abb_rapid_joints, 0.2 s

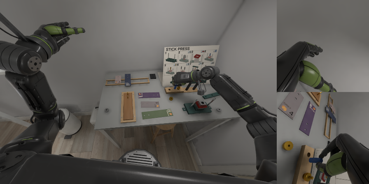R joints 53 46 -49 88 81 -60 -62, 577 -214 100, 40 -7 -91, 16 99 0, 3, tips 15 32 125, 16 56 126, 7 45 63, -10 42 56, -22 41 51. L joints 38 35 9 137 25 -88 111, 492 300 457, 85 -53 -5, -53 -85 4, 96, tips 15 12 123, 21 -106 124, 4 -106 125, -13 -107 122, -28 -104 102. Torso joints 464. Base. Camera 100 8 577, 63 6 -78, 10 -100 0
T_ROB_R: MoveAbsJ [53.0,46.0,-49.3,87.6,81.5,-59.9,-61.8], vmax, fine, tool0;
T_ROB_R: g_MoveTo 3.3;
T_ROB_R: Set_thumb [15.1,31.8,124.5];
T_ROB_R: Set_index [16.2,55.6,125.6];
T_ROB_R: Set_middle [6.7,44.8,62.8];
T_ROB_R: Set_ring [-10.3,41.9,56.3];
T_ROB_R: Set_little [-21.6,41.1,51.2];
T_ROB_L: MoveAbsJ [38.4,35.2,8.6,137.2,25.0,-88.1,110.6], vmax, fine, tool0;
T_ROB_L: g_MoveTo 96.0;
T_ROB_L: Set_thumb [15.0,12.0,123.1];
T_ROB_L: Set_index [21.1,-105.6,124.2];
T_ROB_L: Set_middle [4.0,-106.2,125.3];
T_ROB_L: Set_ring [-12.6,-106.9,121.5];
T_ROB_L: Set_little [-28.2,-104.4,102.2];
Set_torso [463.9];
Set_base [0.0,0.0,0.0];

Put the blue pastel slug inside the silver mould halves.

T_ROB_R: MoveAbsJ [50.1,53.7,-46.2,93.5,86.1,-60.8,-63.1], vmax, fine, tool0;
T_ROB_R: g_MoveTo 0.3;
T_ROB_R: Set_thumb [16.1,44.3,121.3];
T_ROB_R: Set_index [18.3,43.6,121.4];
T_ROB_R: Set_middle [6.7,44.2,62.9];
T_ROB_R: Set_ring [-10.1,41.7,56.4];
T_ROB_R: Set_little [-21.2,41.1,51.1];
Set_base [0.0,0.1,0.0];
